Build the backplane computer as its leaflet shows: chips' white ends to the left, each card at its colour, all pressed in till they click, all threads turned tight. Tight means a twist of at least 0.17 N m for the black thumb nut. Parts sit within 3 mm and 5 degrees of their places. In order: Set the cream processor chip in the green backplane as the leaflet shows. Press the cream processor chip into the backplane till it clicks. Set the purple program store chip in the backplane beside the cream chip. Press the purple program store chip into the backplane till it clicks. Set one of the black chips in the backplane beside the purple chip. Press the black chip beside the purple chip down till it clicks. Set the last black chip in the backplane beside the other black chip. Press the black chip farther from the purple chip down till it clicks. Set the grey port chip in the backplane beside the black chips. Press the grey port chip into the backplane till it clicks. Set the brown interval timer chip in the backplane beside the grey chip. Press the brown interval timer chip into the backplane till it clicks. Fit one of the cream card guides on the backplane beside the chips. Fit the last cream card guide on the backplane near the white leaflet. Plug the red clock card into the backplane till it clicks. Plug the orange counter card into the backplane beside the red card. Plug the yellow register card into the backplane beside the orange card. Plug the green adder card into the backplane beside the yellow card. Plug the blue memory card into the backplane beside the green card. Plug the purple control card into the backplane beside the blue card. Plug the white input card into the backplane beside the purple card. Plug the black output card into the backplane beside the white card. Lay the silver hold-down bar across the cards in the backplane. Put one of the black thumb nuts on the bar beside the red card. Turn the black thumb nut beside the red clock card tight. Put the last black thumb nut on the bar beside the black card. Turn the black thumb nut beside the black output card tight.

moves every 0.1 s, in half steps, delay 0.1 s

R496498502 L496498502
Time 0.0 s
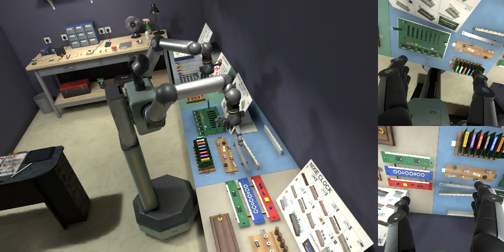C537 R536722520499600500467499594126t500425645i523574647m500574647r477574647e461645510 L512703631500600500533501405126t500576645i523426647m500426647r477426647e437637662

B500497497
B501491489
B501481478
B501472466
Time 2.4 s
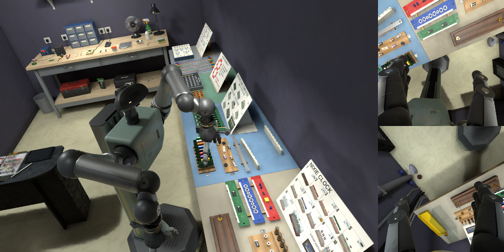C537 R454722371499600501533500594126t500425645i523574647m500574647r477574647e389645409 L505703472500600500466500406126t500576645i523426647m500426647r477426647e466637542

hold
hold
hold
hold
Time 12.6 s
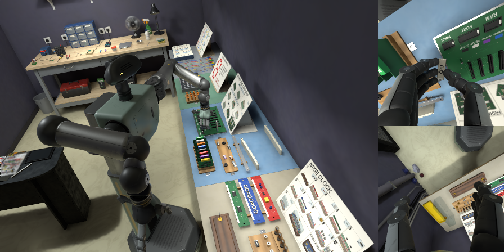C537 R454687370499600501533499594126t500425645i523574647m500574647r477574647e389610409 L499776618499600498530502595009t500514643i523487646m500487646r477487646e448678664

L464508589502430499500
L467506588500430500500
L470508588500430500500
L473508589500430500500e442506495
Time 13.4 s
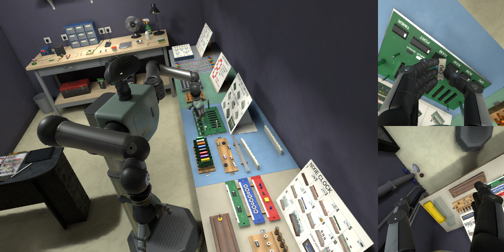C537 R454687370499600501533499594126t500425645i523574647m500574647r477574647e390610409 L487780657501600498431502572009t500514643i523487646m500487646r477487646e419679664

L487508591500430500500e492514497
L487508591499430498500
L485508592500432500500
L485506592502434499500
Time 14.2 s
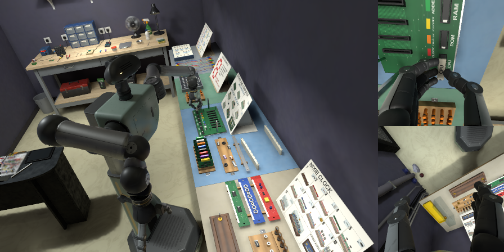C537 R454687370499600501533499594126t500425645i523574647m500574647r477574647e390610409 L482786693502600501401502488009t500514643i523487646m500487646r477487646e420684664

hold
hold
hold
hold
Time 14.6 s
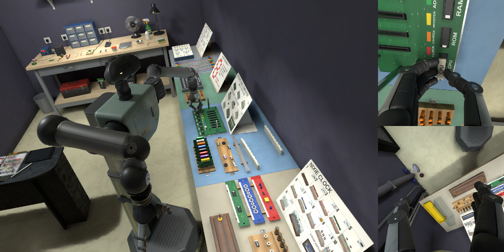C537 R454687370499600501533499594126t500425645i523574647m500574647r477574647e390610409 L482787694502600501401502486009t500514643i523487646m500487646r477487646e420685664

L496512497498500501500
L496522496499500503500
L498516496
hold
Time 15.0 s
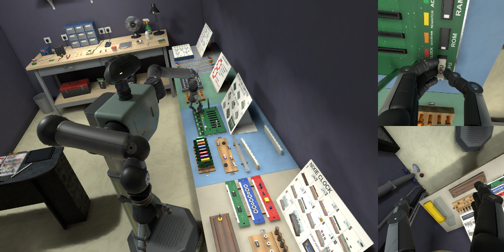C537 R454687370499600501533499594126t500425645i523574647m500574647r477574647e390610409 L481790693501600501401501486009t500514643i523487646m500487646r477487646e421685664

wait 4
L497498499
hold
hold
hold
L496502500500498500500
L496506502502498499500t500488495r500508497
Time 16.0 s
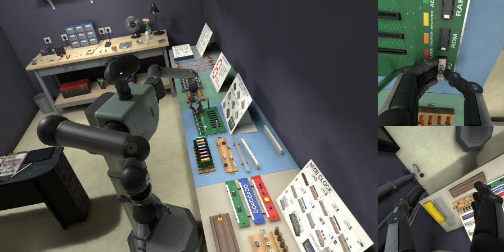C537 R454687370499600501533499594126t500425645i523574647m500574647r477574647e390610409 L481791693501600501401501486009t500514643i523487646m500487646r477487646e422685664

L498508501
L497508499
hold
hold
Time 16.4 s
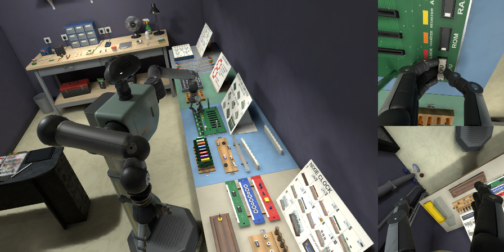C537 R454687370499600501533499594126t500425645i523574647m500574647r477574647e390610409 L481792694501600502401501485009t500514643i523488645m500487646r477487646e422686664

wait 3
L497500499t500494498i500503499m500504499r500504499
L497496499t500501500i500501500m500501500r500501500
L498482501501498502500i500499500m500499500r500499500
L499468503500492500500
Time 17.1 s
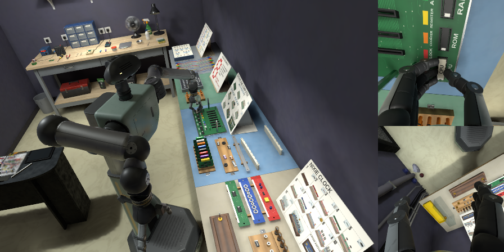C537 R454687370499600501533499594126t500425645i523574647m500574647r477574647e390610409 L481792693501600502401501485010t500514644i523487646m500487646r477487646e422686664

L502474504498474501500t500500499i500499500m500499500r500499500
L507488505498454501500t500501500i500499500m500499500r500499500
L512498507497442499500t500502500i500498500m500498500r500498500
L512500510497440499500t500502500e516502501
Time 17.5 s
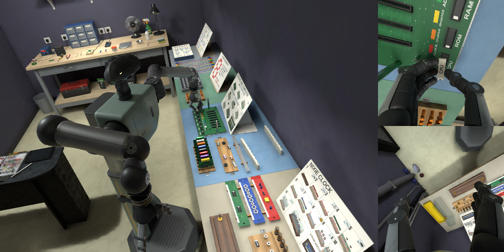C537 R454687370499600501533499594126t500425645i523574647m500574647r477574647e390610409 L482787694500600501406500466013t500516644i523486646m500485646r477486646e422685664

L509500509497446499500i500497500m500497500r500497500e517500503
L505500506498458501500t500502500i500497500
L503506501500474500500t500503501i500497501m500498500r500498500
L500516500500488500500r500498500
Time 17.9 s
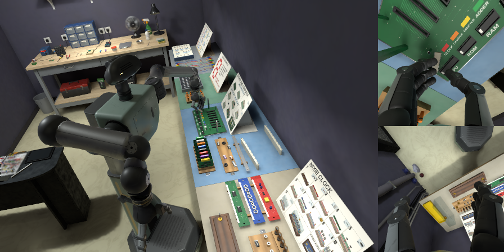C537 R454687370499600501533499594126t500425645i523574647m500574647r477574647e390610409 L485788696500600500426500433017t500518644i523483646m500483646r477483646e426686665

L497520499m500499500
L500520500
L497524499i500498501
L495530498m500498501
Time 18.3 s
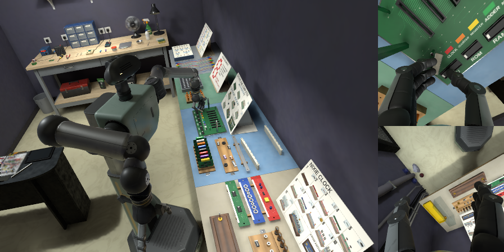C537 R454687370499600501533499594126t500425645i523574647m500574647r477574647e390610409 L485791697501600500430500429019t500520644i523484645m500483645r477481646e427687665

L494530496i500495503
Li500494504m500495503
Li500494505
Li500494506m500494504
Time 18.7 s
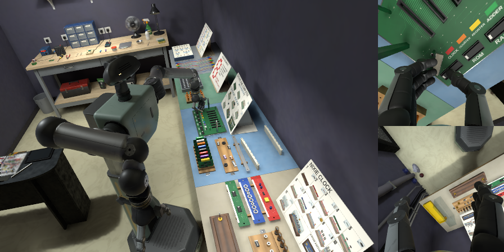C537 R453688369500600501533499594126t500425645i523574647m500574647r477574647e390610409 L485791697503600500430502428018t500519644i523484643m500484644r477481646e427688664

Lt500502501i500493506m500493504
Li500492506m500492504
L495526498i500491507m500492505
L495510498m500491504
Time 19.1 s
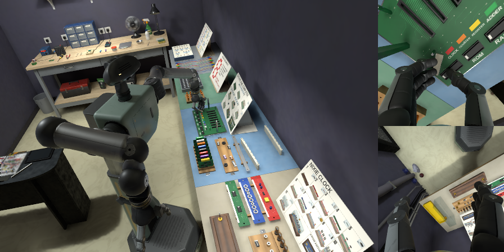C537 R453688369500600501533499594126t500425645i523574647m500574647r477574647e390610409 L485791697503600500430502428018t500520645i523484644m500484645r477481646e426688664

L496486500i500496503m500498502
L494466501m500500501
L489452501i500500499m500503499
L476458496t500499500i500504497m500505498e475470499
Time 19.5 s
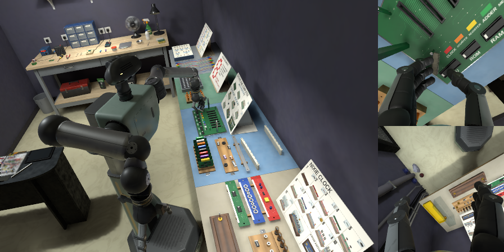C537 R454687370499600501533500594126t500425645i523574647m500574647r477574647e390610409 L485788696500600499430500429027t500521645i523476651m500476649r477481646e426686665

L467474492t500499500i500505497m500504498e476466501
L475486495i500504497e485476501
Lm500501499
hold
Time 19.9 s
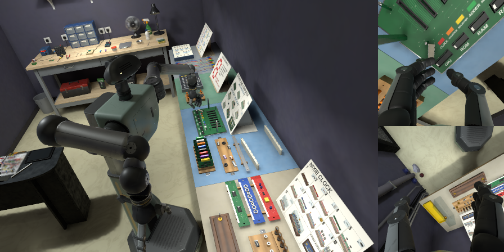C537 R454687370500600501533499594126t500425645i523574647m500574647r477574647e390610409 L480782696500600500430500429022t500520645i523480647m500480647r477481646e421680665

Lt500501500
Li500499500r500499501
Lt500508503i500487504m500492502r500487504
Lt500526506i500459504m500475505r500459504
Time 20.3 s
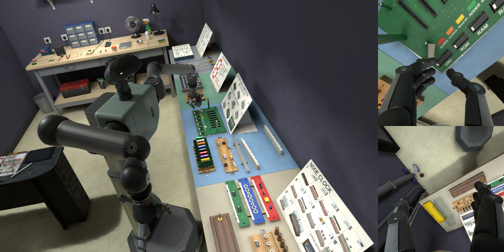C537 R454687370499600501533499594126t500425645i523574647m500574647r477574647e390610409 L480782696500600499430499429022t500521645i523481646m500481647r477481646e421680665

Lt500541504i500433493m500457503r500434492
Lt500546498i500431481m500454497r500432481
Lm500467495
Lt500522494r500478486
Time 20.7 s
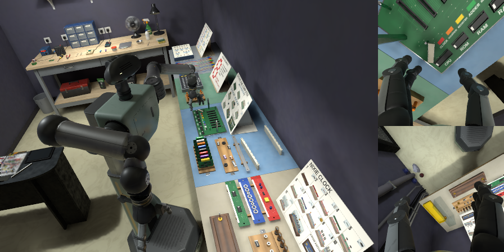C537 R454687370499600501533499594126t500425645i523574647m500574647r477574647e390610409 L480782696500600499429499429092t500553651i523421645m500444651r477422645e421680665

Li500492493m500493498r500492493
Li500496496r500496496
L497496499t500501499i500495496m500501500
L497478499502502499500t500497500m500505500e496480502
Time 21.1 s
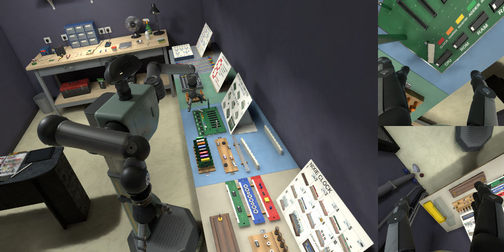C537 R454687370499600501533499594126t500425645i523574647m500574647r477574647e390610409 L480782696500600499429499429126t500573646i523402633m500427647r477403634e421680665

L498458501502506499500t500493500m500508500e493462499
L498438501500518500500t500490499m500510499e496446502
L502428499500534500500t500490499m500510499e502432499
L504442498500548500500t500491499m500510499e505434497
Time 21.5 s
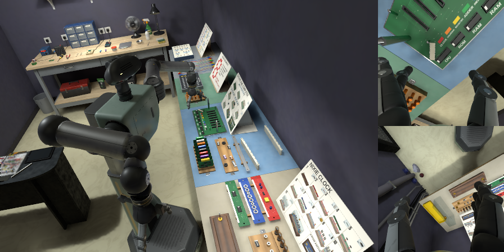C537 R454687370499600501533499594126t500425645i523574647m500574647r477574647e390610409 L480774696500600500425500434115t500567646i523399631m500435647r477402633e420673665

L504468498500556500500t500493500m500510500
L504488498502558499500t500494500m500511500
L504496500501560497500t500494500m500512500
L503504501499560498500t500493500m500512500
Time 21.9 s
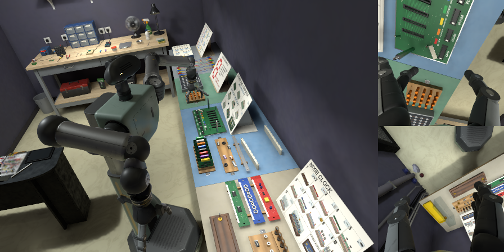C537 R454687370499600501533499594126t500425645i523574647m500574647r477574647e390610409 L481766696500600500405501468093t500558645i523399631m500447646r477402633e421663664

L503510501499560498500t500492500m500512500
L503514501502560499500t500492500m500512500
L504512500502558499500t500491500m500512500
L504514498499560498500t500491500m500512500
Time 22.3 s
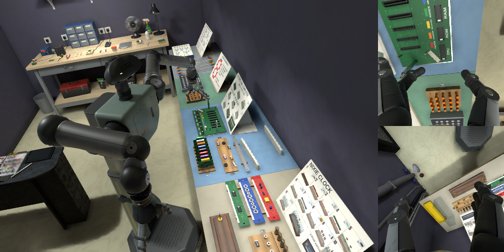C537 R454687370499600501533499594126t500425645i523574647m500574647r477574647e390610409 L482768696501600500401501512072t500551645i523399631m500461646r477402633e424661664

L503514501499560498500t500491500m500512500
L503514501501560497500t500491500m500512500
L504514500501560497500t500491500m500510500e516500501
L504512498500560500500t500490500m500505500e516500501
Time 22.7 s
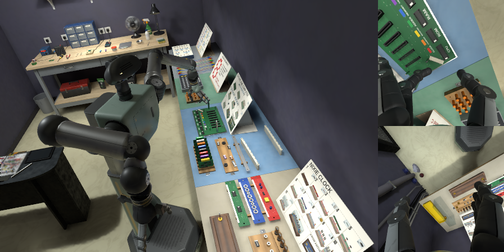C537 R454687370499600501533499594126t500425645i523574647m500574647r477574647e390610409 L484771696502600499416503554049t500542645i523399631m500475647r477402633e428659664

L504512498500558500500t500488500m500504500
L504514500499560498500t500488500
L503514501499560498500t500487499
L503512501500560500500t500497499m500503499
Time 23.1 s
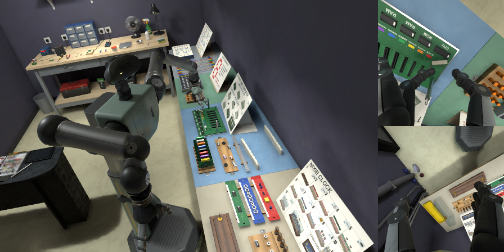C537 R454687370499600501533499594126t500425645i523574647m500574647r477574647e390610409 L485775696502600497448504585031t500530645i523399631m500481647r477402633e432658664

L504512500500558500500t500493498i500501500m500511497r500498498
L504512498499558498500t500497500i500499499m500499500r500496496
L504514500499558498500t500496500i500498498m500497501
L506514499500558500500t500501500m500496501
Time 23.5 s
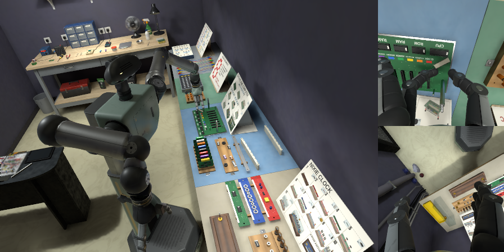C537 R454687370499600501533499594126t500425645i523574647m500574647r477574647e390610409 L486778696500600496490504599018t500523644i523401632m500487645r477402634e438657664

L504512500500560500500t500495498i500498498m500508497r500497497
L504512498500560500500t500499500i500497497m500499500r500495496e520506499
L504514498500560500500t500498500m500502500
L504514498500560500500t500493498i500499499m500508497r500497498
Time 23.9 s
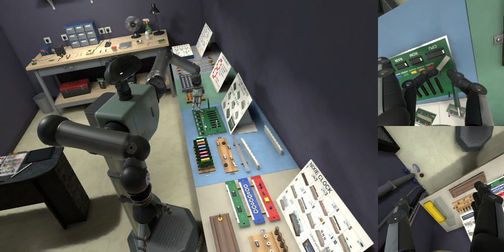C537 R454687370499600501533499594126t500425645i523574647m500574647r477574647e390610409 L487781696498600495534505594015t500520644i523401632m500487645r477403634e443658664

L503514501500556500500t500487496i500502502m500518492r500503502
L503520501500542500500t500500501i500497498m500495501r500498498
L502526499500528500500t500504502m500489504
L499518498
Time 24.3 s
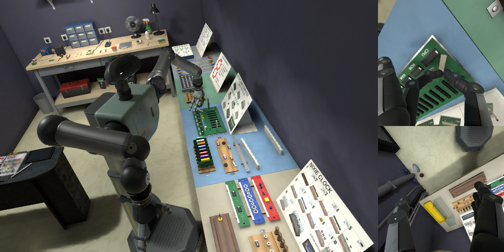C537 R454687370499600501533499594126t500425645i523574647m500574647r477574647e390610409 L489785696496600496568506573000t500513642i523403634m500496641r477402633e449660663

L499506498500504500500i500496496
hold
Li500496496
Li500497498
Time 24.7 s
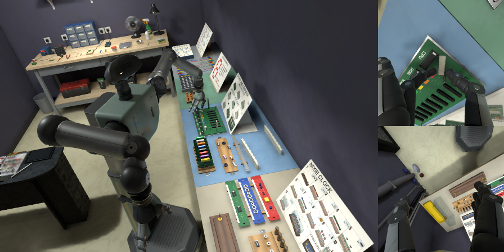C537 R454687370499600501533499594126t500425645i523574647m500574647r477574647e390610409 L489788696495600496572506569019t500519645i523401632m500483646r477398629e450661663

hold
Li500496497
Li500498498
hold
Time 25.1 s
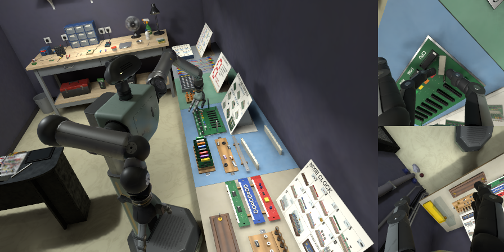C537 R454687370499600501533499594126t500425645i523574647m500574647r477574647e390610409 L489788696495600496572506569019t500519645i523397629m500483646r477398629e450661663

hold
L495508503i500498498
L493520504
L496522502498500501500
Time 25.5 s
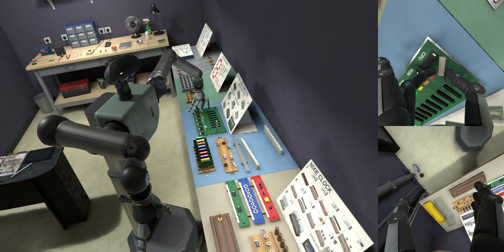C537 R454687370499600501533499594126t500425645i523574647m500574647r477574647e390610409 L488789697495600496572506569019t500519645i523400631m500483646r477398629e451662663

L497518499
L497510499
hold
hold
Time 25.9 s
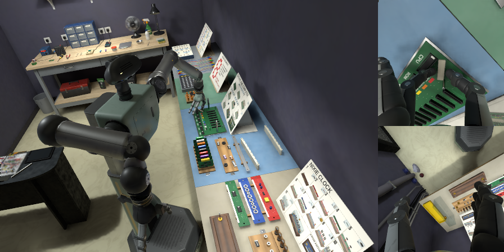C537 R454687370499600501533499594126t500425645i523574647m500574647r477574647e390610409 L488792697495600495572507569019t500519644i523400631m500483646r477398629e452664663

Lt500500501i500498498m500501500
L497504499t500497501m500505500
R498498501
Lt500496500m500505500
Lt500499500m500501500
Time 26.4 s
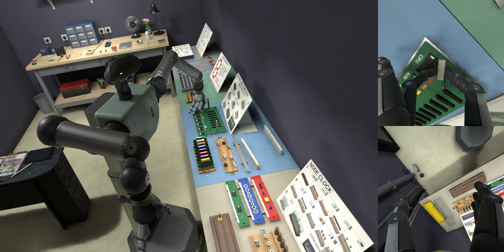C537 R454687370499600501533499594126t500425645i523574647m500574647r477574647e390610409 L489792697496600496572506569014t500518645i523400632m500486647r477398629e452664663

Lt500497499i500498498m500505498r500502502
Lt500495498i500502501m500508496r500506505
Li500504503m500508497
Li500505504r500506505
L496506497t500495499i500503502r500506505
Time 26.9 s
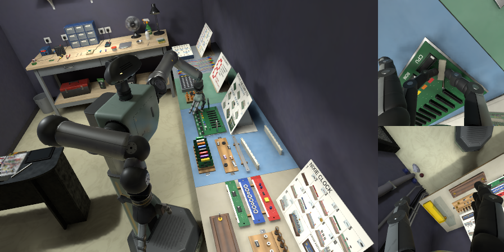C537 R454687370499600501533499594126t500425645i523574647m500574647r477574647e390610409 L489792697496600496572506569011t500516644i523405635m500488646r477402633e452664663

Lr500507505
hold
hold
Li500497498r500503502
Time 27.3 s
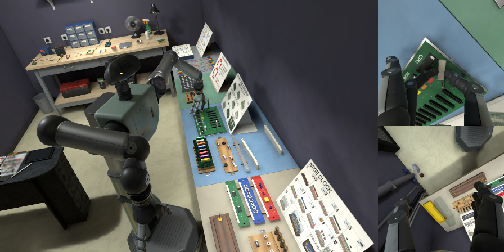C537 R454687370499600501533499594126t500425645i523574647m500574647r477574647e390610409 L489792697496600496572506569011t500516644i523412640m500487646r477410639e453664663

Li500497498r500504502
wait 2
L496502497r500504502
L496496497
L497492499
L498488501
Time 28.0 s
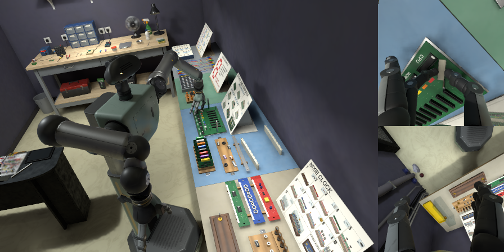C537 R454687370499600501533499594126t500425645i523574647m500574647r477574647e390610409 L488792697495600495572507569011t500516645i523410640m500487646r477417642e452664663

L496488500500504500500
L495488498500508500500
L491492495500516500500
L487496495500522500500
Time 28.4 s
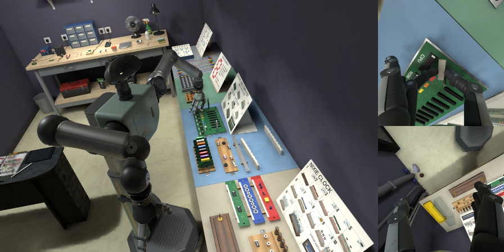C537 R454687370499600501533499594126t500425645i523574647m500574647r477574647e390610409 L488790697495600495575507565011t500516645i523410640m500487646r477417643e452663663

L487500495502526499500
L488500493501526497500
L487498491499526498500
L486498494500526500500
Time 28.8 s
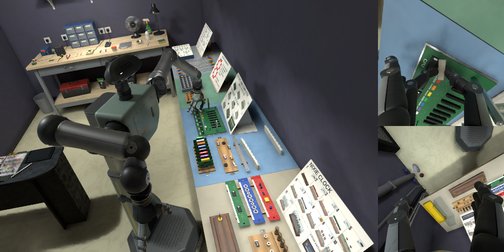C537 R454687370499600501533499594126t500425645i523574647m500574647r477574647e390610409 L485790696495600496586506550011t500516645i523410640m500487646r477417643e451661663

L488498493500526500500
L488498493500526500500e489496501
L488498493500526500500e491494500
L486500494500526500500
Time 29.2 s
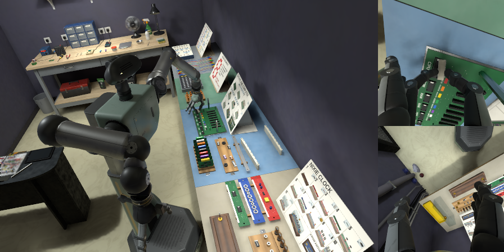C537 R454687370499600501533499594126t500425645i523574647m500574647r477574647e390610409 L483790694494600497594507532011t500516645i523410640m500487646r477417643e450659663

L486500494500526500500
L488498495502522499500
L491498495502514499500
hold
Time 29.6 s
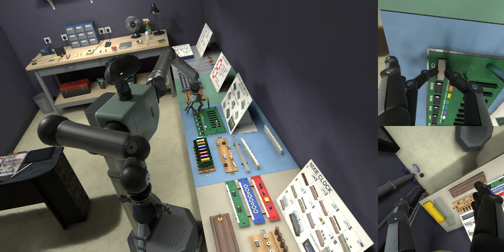C537 R454687370499600501533499594126t500425645i523574647m500574647r477574647e390610409 L481790693494600499599506515011t500516645i523410640m500487646r477417643e449657663

hold
L500498500
hold
hold
L497498499
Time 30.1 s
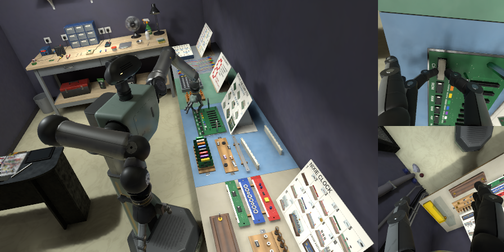C537 R454687370499600501533499594126t500425645i523574647m500574647r477574647e390610409 L481790693494600499599506514011t500516645i523410640m500487646r477417643e449657662

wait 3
L497500499498502501500
L499502498496502502500
L499504498495504503500
L497504499495504503500t500496498i500499499m500505498
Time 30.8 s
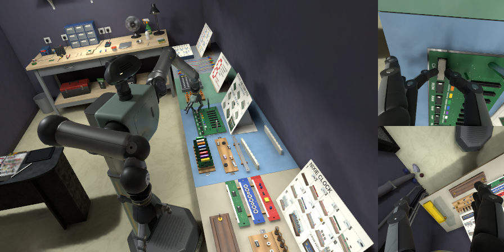C537 R454687370499600501533499594126t500425645i523574647m500574647r477574647e390610409 L481790693493600497599508513011t500516645i523410640m500487646r477417643e450657662

L497504499t500499500m500502500
Lt500501500i500499500m500499500
hold
Lt500501500m500499500
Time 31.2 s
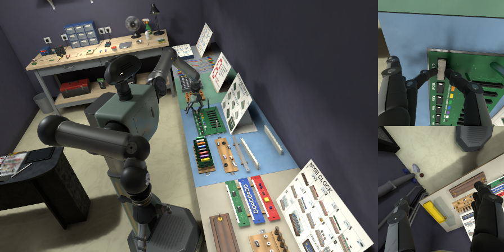C537 R454687370499600501533499594126t500425645i523574647m500574647r477574647e390610409 L481791693492600496599509511013t500516645i523412641m500486647r477417643e451659662

Lt500502500i500499499
Lt500504500m500497500
Lt500504500m500496500
Li500499500r500499499
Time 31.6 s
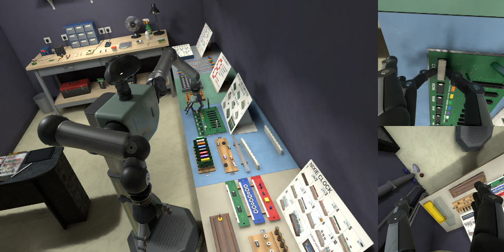C537 R454687370499600501533499594126t500425645i523574647m500574647r477574647e390610409 L481791693492600496599509511017t500519645i523411640m500484647r477417643e451659662

Lt500501500i500494496r500490494
Li500490493r500485491
Lr500485490
Li500494495r500489492
